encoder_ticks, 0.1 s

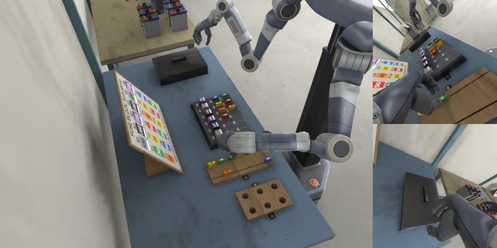R joints 19 27 29 117 -3 -105 -17, 383 -450 168, 0 1 -100, 83 -56 0, 30, tips 15 25 124, 21 69 125, 4 69 125, -12 70 122, -28 72 109. L joints 48 52 -64 74 82 -90 -75, 491 201 74, 0 -1 -100, 0 100 -1, 16, tips 15 -31 124, 24 -62 125, 6 -62 125, -10 -40 66, -22 -39 60. Torso joints 589. Base. Camera 785 795 993, -13 -65 -75, -95 29 -8
2262,2354,2379,3383,2009,852,1854,30,15,25,124,21,69,125,4,69,125,-12,70,122,-28,72,109,2597,2638,1323,2887,2982,1029,1200,16,15,-31,124,24,-62,125,6,-62,125,-10,-40,66,-22,-39,60,589,0,0,2048

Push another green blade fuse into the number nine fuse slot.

2262,2353,2379,3383,2009,853,1855,30,15,24,124,21,70,126,4,70,125,-12,70,122,-28,72,109,2595,2632,1318,2878,2973,1036,1191,16,15,-31,124,24,-62,125,6,-62,125,-10,-40,66,-21,-39,60,589,0,0,2048
